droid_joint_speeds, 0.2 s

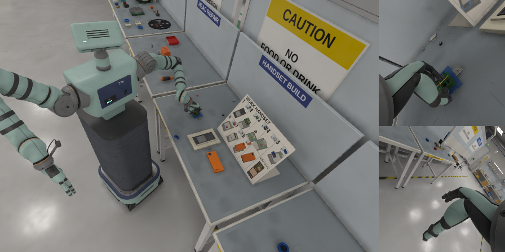R joints 20 147 -51 142 32 -5 98, 308 -412 209, 0 0 -100, 100 0 0, 81, tips 13 -10 103, 18 89 104, 3 90 105. L joints -13 66 -14 133 53 -117 146, 287 431 14, 1 2 -100, -42 -91 -2, 10, tips 14 -23 90, 15 -54 91, 5 -37 60. Torso joints 270. Base. Camera 885 -397 1041, -40 52 -75, 73 67 8

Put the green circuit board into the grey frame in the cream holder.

[0.00, 0.00, 0.00, 0.00, 0.00, 0.00, 0.00, 0.00, 0.000, 0.000, 0.000, 0.000, 0.000, 0.000, 0.000, 0.000, 0.000, 0.00, 0.00, 0.00, 0.00, 0.00, 0.00, 0.00, 1.00, 0.000, 0.000, 0.000, 0.000, 0.000, 0.000, 0.000, 0.000, -0.009, 0.000, 0.000, 0.000, 0.00]
